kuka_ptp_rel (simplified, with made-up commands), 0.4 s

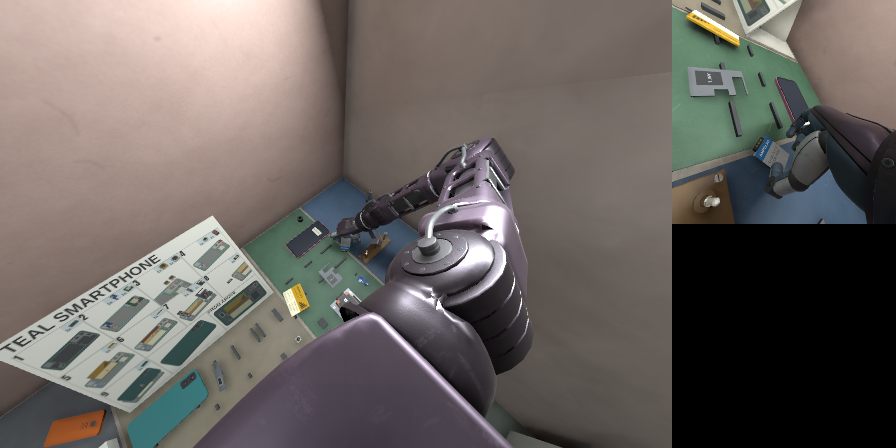R joints 44 73 -102 90 -4 6 65, 350 -336 24, 0 0 -100, 78 62 0, 25, tips 13 13 90, 13 65 91, 6 36 62, -8 34 55, -18 33 50. Torso joints 801. Base. Camera 101 -52 707, 40 -38 -84, -69 -72 0

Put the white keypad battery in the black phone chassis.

PTP_REL {A1 -6.06, A2 -2.97, A3 5.58, A4 -4.72, A5 1.44, A6 1.50, A7 -2.97}
GRIP(25.0)
